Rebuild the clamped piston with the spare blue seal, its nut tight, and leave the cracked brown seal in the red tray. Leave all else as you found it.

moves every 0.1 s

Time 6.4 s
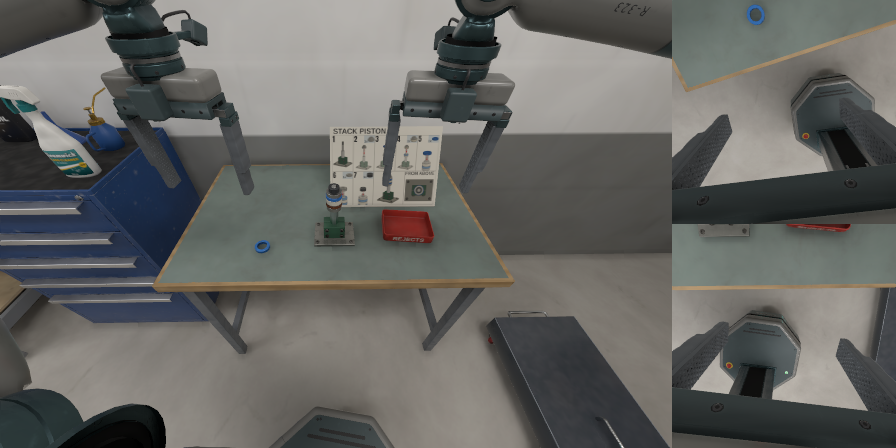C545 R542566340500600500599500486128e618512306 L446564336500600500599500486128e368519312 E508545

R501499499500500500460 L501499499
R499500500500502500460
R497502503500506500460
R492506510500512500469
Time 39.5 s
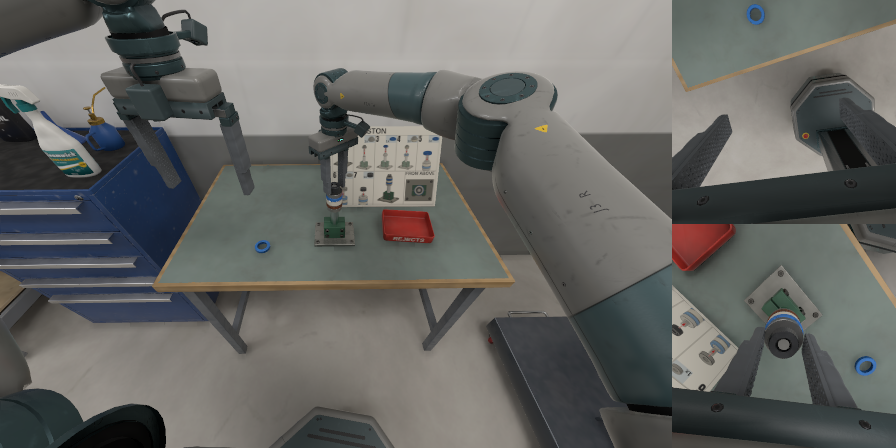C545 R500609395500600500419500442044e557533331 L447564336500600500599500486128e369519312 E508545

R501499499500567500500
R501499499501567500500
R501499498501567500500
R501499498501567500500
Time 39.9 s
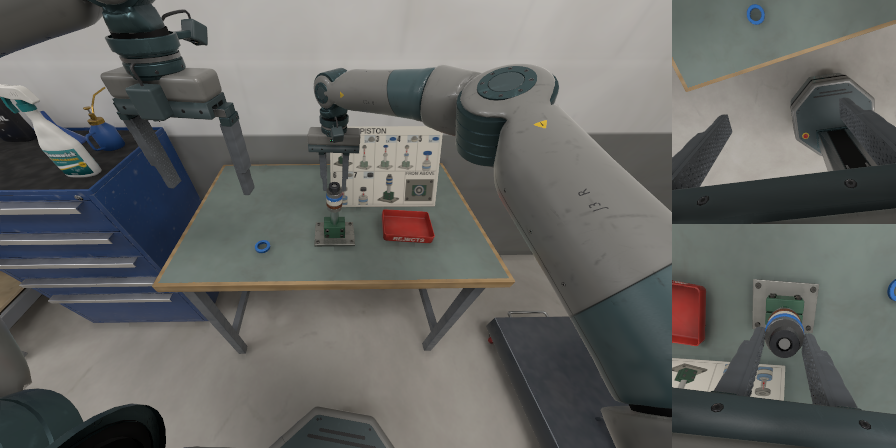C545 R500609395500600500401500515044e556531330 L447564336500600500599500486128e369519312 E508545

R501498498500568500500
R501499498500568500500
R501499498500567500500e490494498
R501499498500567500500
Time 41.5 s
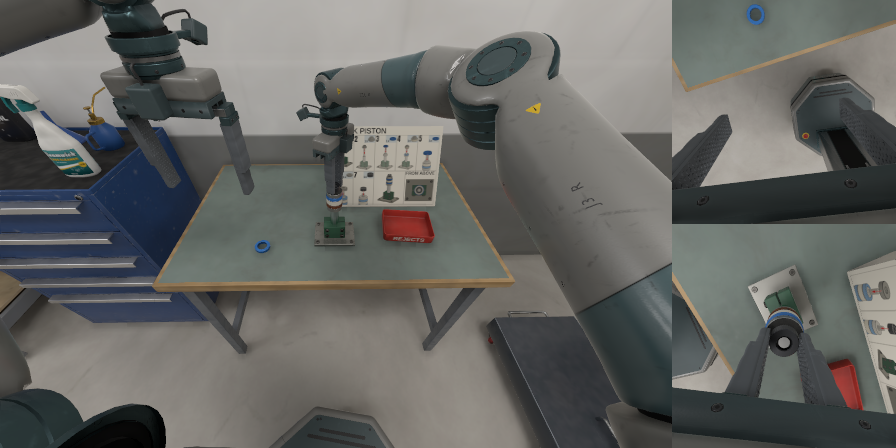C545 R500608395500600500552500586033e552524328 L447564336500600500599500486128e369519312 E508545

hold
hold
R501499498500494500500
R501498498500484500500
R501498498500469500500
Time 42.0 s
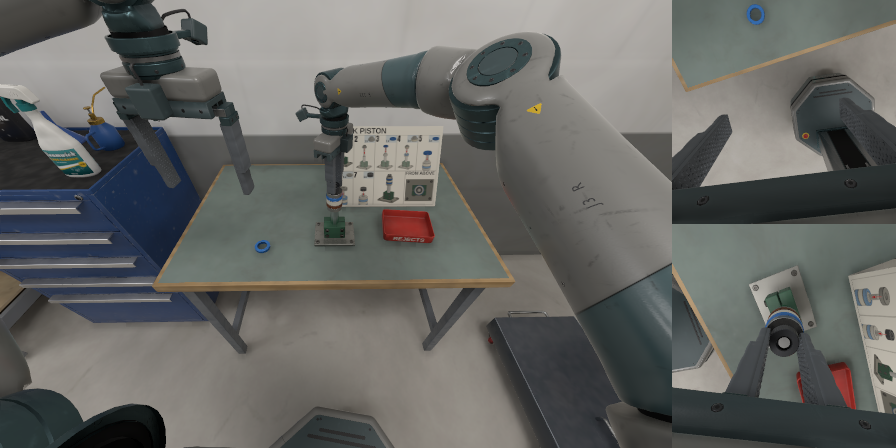C545 R500608395500600500543500590033e552524328 L447564336500600500599500486128e369519312 E508545

R501498498500453500500
R501498498500441500500
R501498498500435500500
R501498498500433500500
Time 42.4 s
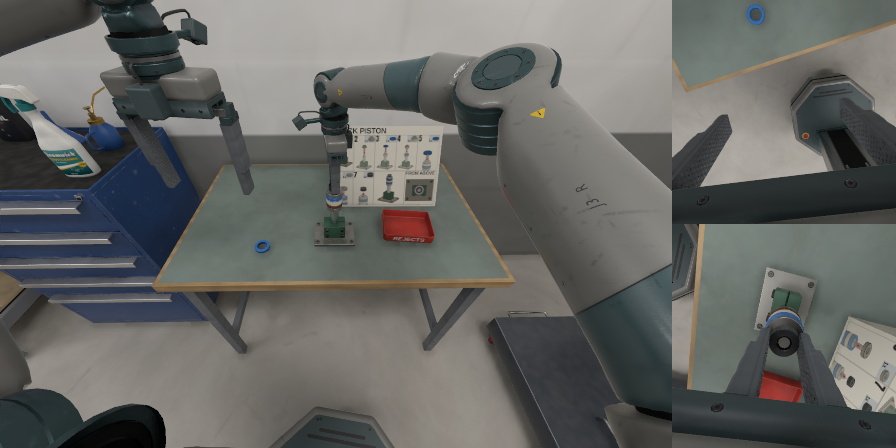C545 R500608395501600500479500598033e554526329 L447564336500600500599500486128e369519312 E508545

R501498498500433501500
R501498498500433501500
R501498497500433500500
R501497497500433500500
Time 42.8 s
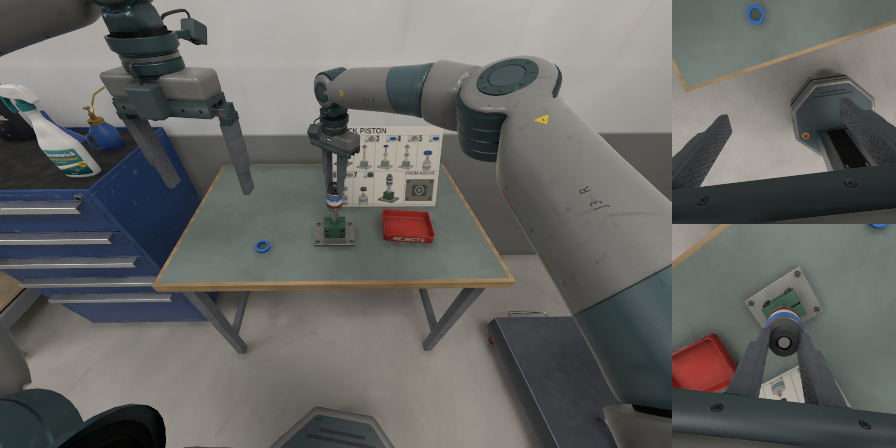C545 R500608395500600500416500555033e556529330 L447564336500600500599500486128e369519311 E508545

R501497497500433500500
R501497497499433500500e497508501
R501497497499433500500
R502497497500432500500
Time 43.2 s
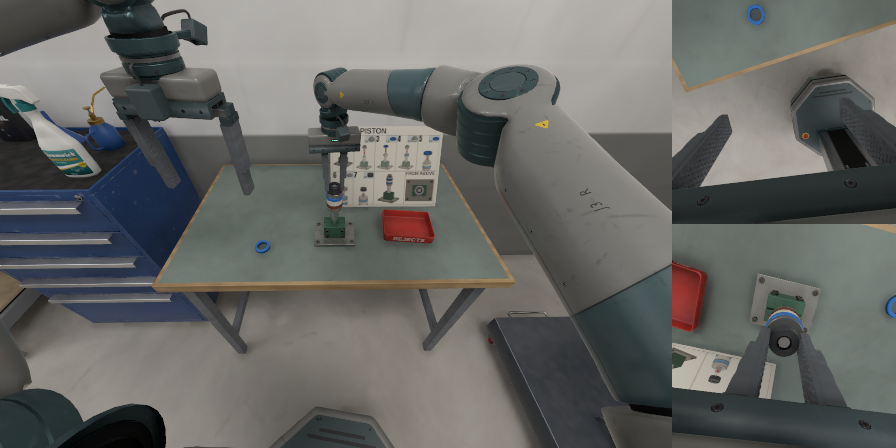C545 R500609395500600500402500481033e556531330 L447564336500600500599500486128e369519311 E508545

R502497497500432500500
R502497497500433500500
R502497497499433500500
R502497497500433500500
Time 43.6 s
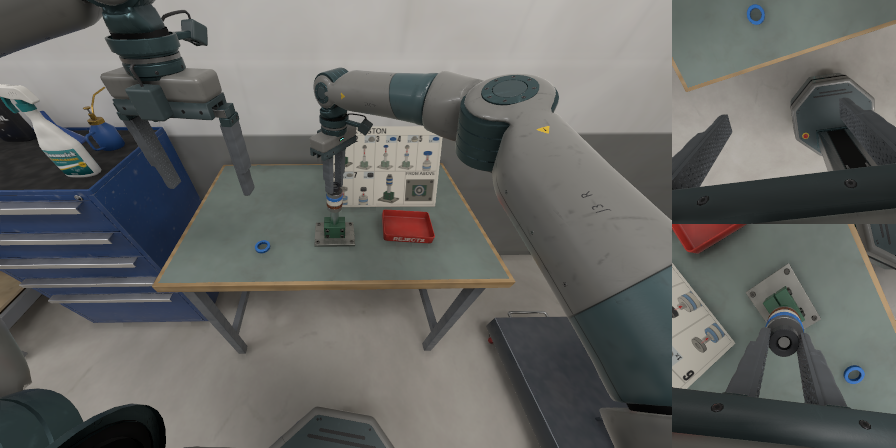C545 R500608395500600500444500417033e558534331 L447564336500600500599500486128e369519311 E508545

R503497497500433500500
R503496497500433500500
R503496497500433499500
R503496498500433499500
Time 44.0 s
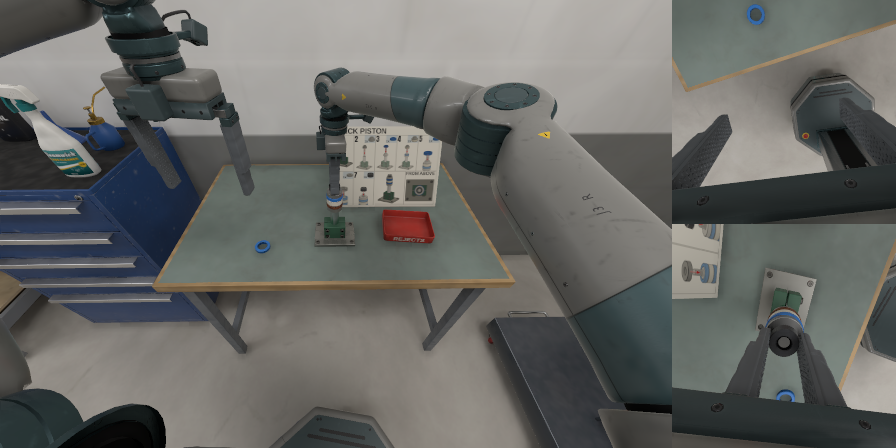C545 R500608394499600500518500402033e559536331 L447564336500600500599500486128e369519311 E508545

R503496498500433499500
R503496498500433499500
R503496498500433500500
R503496499500433500500
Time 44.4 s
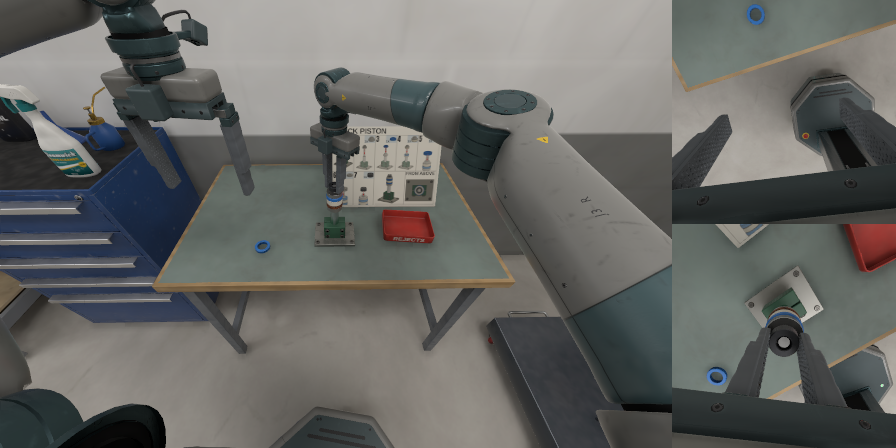C545 R500608394499600500581500442033e559538331 L447564336500600500599500486128e369519312 E508545

R503496499500433500500
R502496499501433500500
R502496499501433500500
R502497499501438500500e496501500
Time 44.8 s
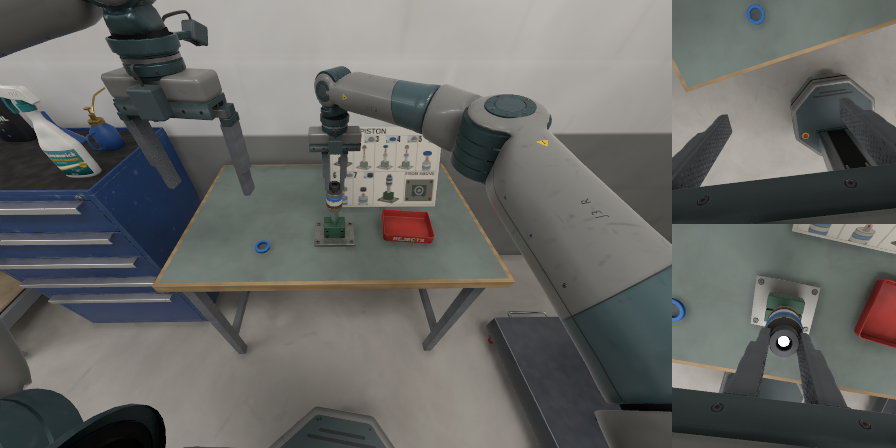C545 R500608395499600500599501515033e559540332 L447564336500600500599500486128e369519312 E508545

R501498499500449499500
R501498499500464499500
hold
R501499498500492500500
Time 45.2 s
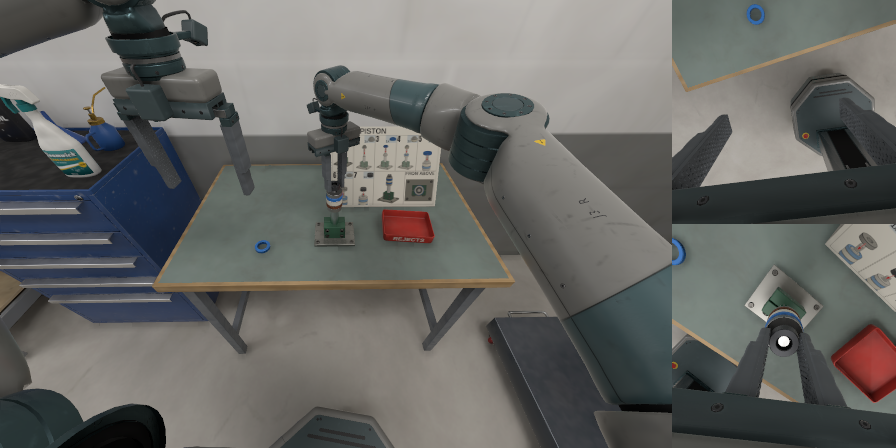C545 R500607395500600500585500552033e558539332 L447564336500600500599500486128e369519312 E508545

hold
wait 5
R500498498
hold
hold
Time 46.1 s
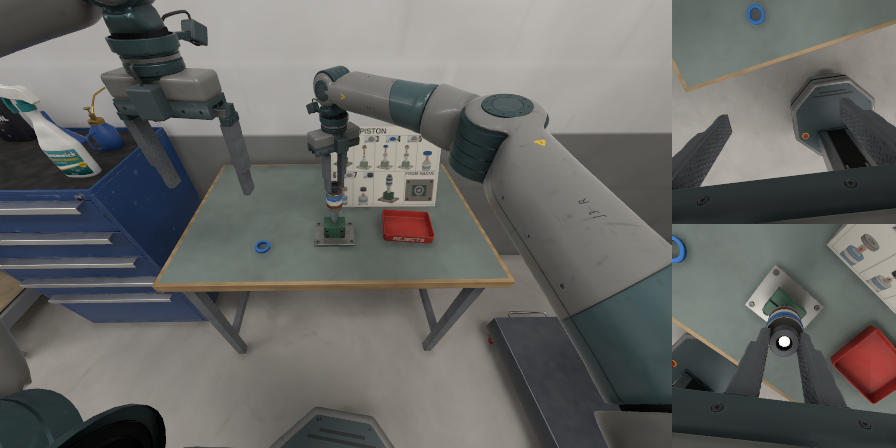C545 R500608394500600499585500553033e558539332 L447564336500600500599500486128e369519312 E508545

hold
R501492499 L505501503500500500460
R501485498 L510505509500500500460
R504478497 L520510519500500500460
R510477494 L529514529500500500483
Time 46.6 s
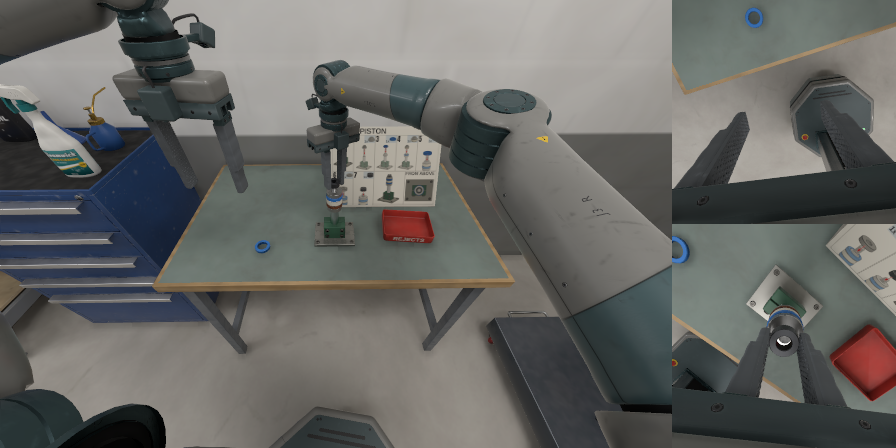C545 R500604394500600500585500553033e558537332 L449565339500600500599500486076e371519314 E508545

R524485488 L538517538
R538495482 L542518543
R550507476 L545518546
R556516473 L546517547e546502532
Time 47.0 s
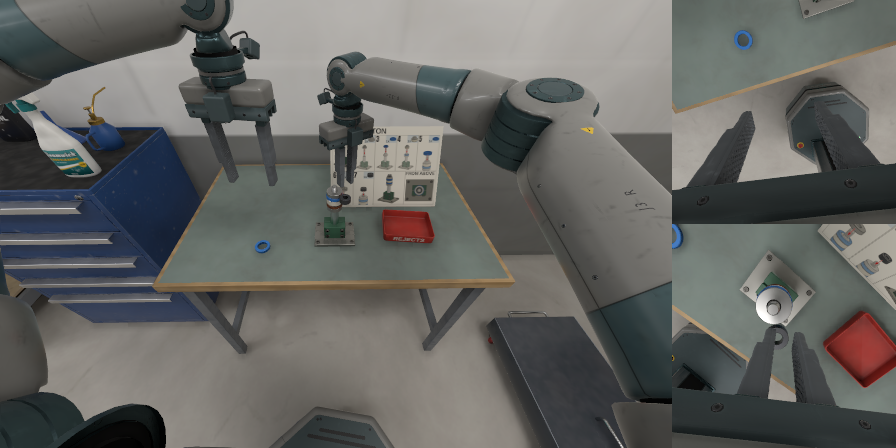C545 R510601390500600500585500553020e572534330 L462571352500600499599500486072e384520325 E508545

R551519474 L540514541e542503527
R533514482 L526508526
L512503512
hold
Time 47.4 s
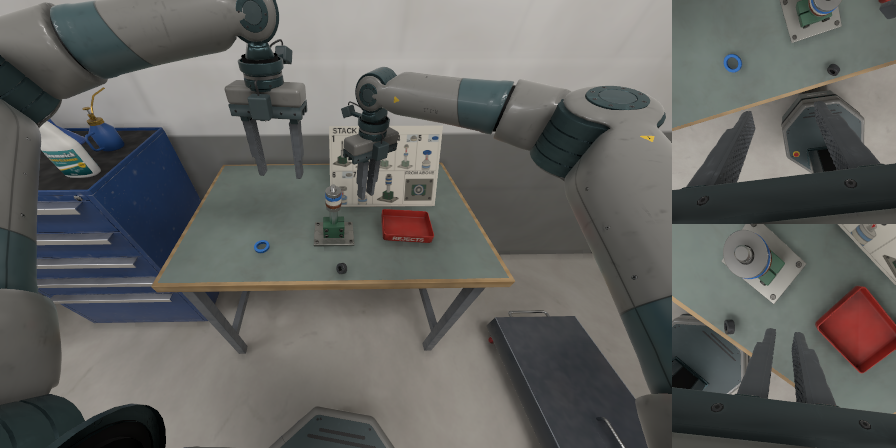C545 R522606384500600500585500553020e587536328 L471575363500600499599500486072e393520332 E508545

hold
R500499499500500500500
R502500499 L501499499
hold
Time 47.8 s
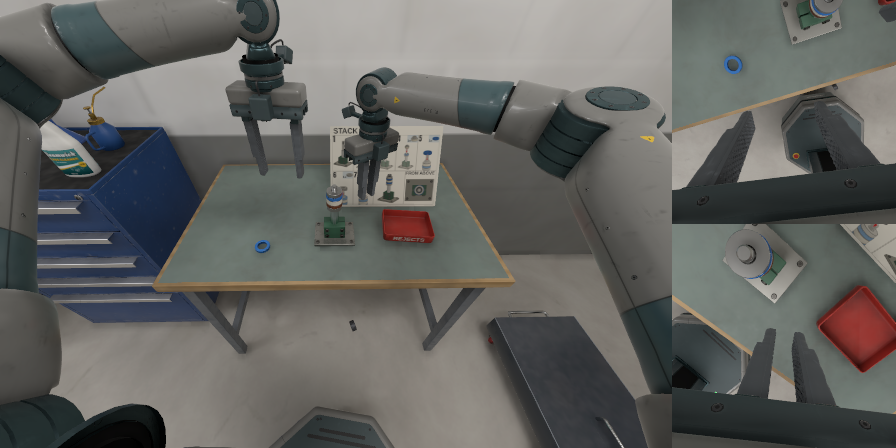C545 R522606384500600500585500553020e587536328 L472575363500600500599500486072e394521332 E508545

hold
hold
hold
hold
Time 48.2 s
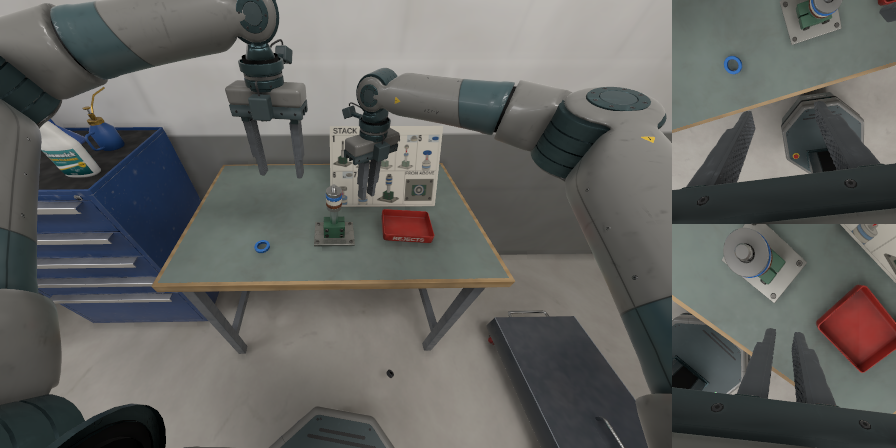C545 R523606384500600500585500553020e588536328 L471575363500600500599500486072e394521332 E508545

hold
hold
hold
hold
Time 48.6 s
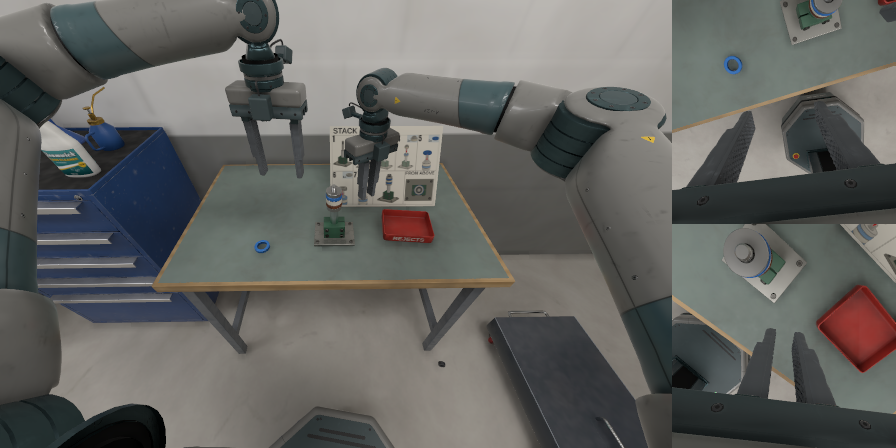C545 R523606384500600500585500553020e588536328 L471575363500600500599500486072e394521332 E508545

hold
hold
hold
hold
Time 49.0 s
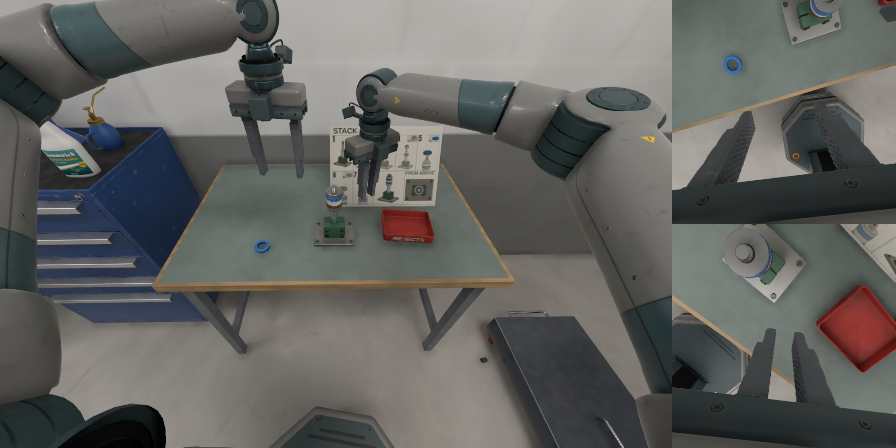C545 R523606384500600500585500553020e588536328 L471575363500600500599500486072e394521332 E508545

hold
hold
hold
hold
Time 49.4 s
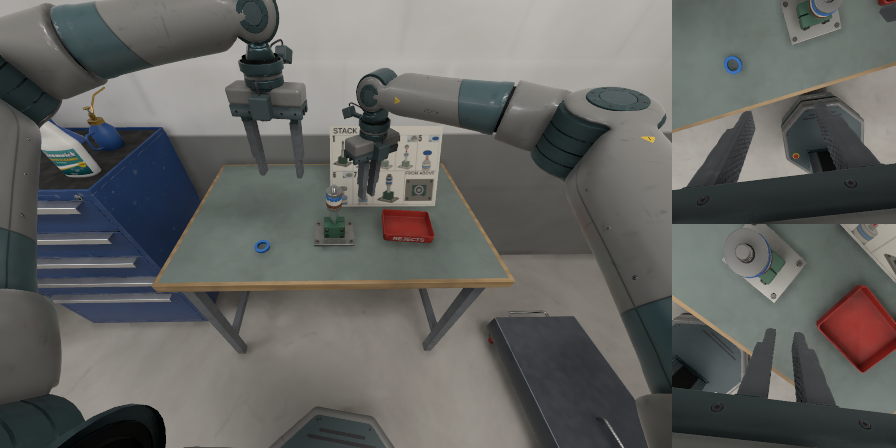C545 R523606384500600500585500553020e588536328 L471575363500600500599500486072e394521332 E508545

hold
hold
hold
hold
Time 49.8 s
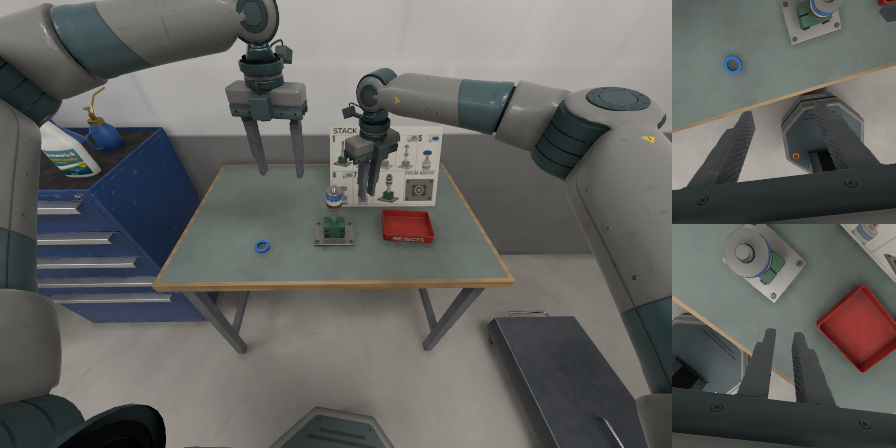C545 R523606384500600500585500553020e588536328 L471575363500600500599500486072e394521332 E508545

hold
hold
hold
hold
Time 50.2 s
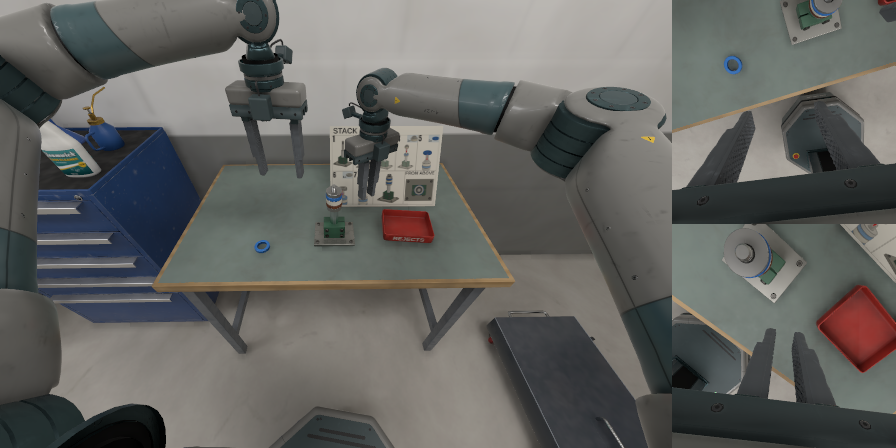C545 R523606384500600500585500553020e588536328 L471575363500600500599500486072e394521332 E508545

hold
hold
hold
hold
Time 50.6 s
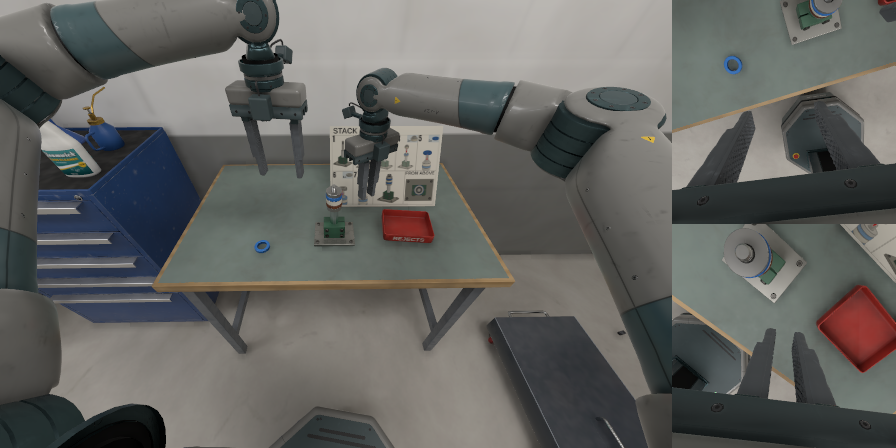C545 R523606384500600500585500553020e588536328 L471575363500600500599500486072e394521332 E508545

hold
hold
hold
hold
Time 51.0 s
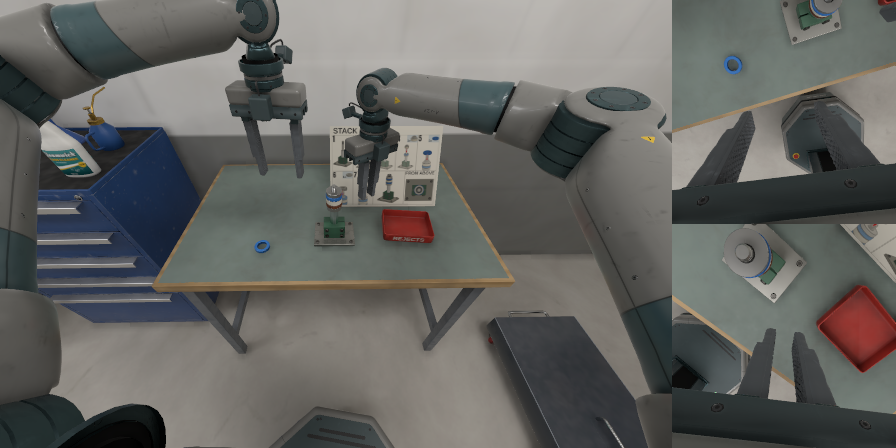C545 R523606384500600500585500553020e588536328 L471575363500600500599500486072e394521332 E508545

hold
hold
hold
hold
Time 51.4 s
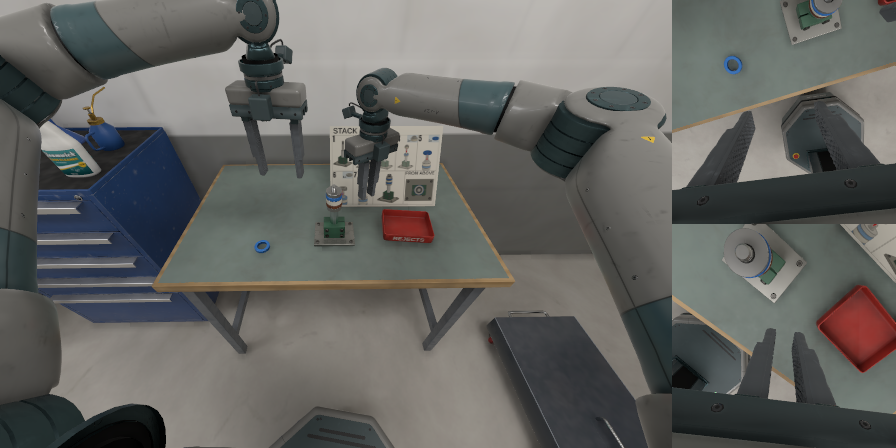C545 R523606384500600500585500553020e588536328 L471575363500600500599500486072e394521332 E508545

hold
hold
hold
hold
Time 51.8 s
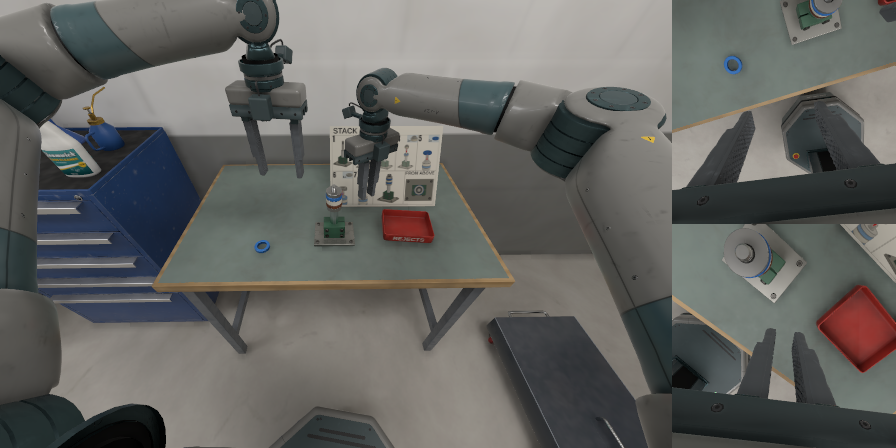C545 R523606384500600500585500553020e588536328 L471575363500600500599500486072e394521332 E508545

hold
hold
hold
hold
